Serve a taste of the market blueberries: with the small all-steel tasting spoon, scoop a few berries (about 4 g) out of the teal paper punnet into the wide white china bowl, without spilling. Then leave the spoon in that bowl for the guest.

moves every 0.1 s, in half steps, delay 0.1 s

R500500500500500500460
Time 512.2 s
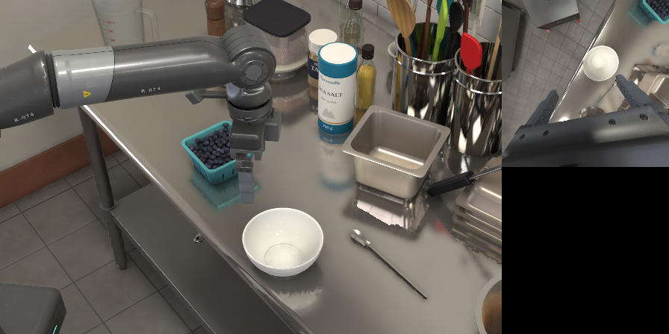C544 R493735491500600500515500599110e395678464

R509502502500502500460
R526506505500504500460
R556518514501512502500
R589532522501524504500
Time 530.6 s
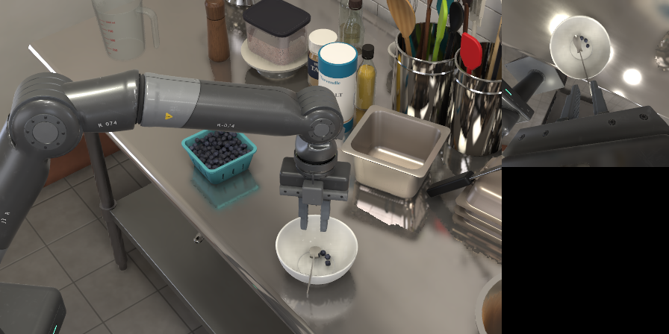C544 R517766489499600492599500483022e419692481

hold
hold
hold
hold
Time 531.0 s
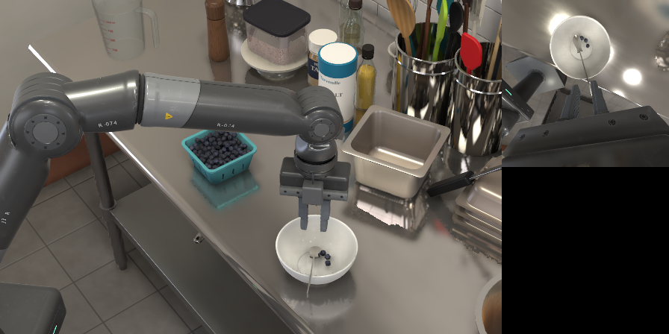C544 R517766489499600492599500483022e419692481

hold
hold
hold
hold
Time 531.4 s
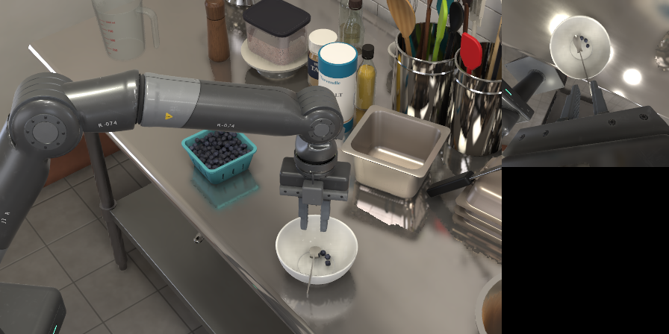C544 R517766489499600492599500483022e419692481

done
